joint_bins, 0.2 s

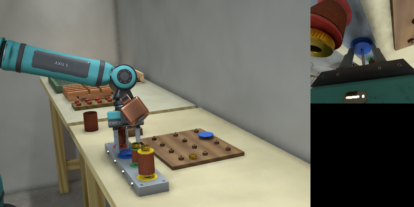R joints 3 -14 121 -22 75 99, 490 -105 48, -3 -36 -93, 99 -11 1, 53. Camera 338 -1430 517, 18 95 -24, 98 -19 -5

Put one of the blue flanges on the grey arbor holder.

128 128 128 128 128 128 155
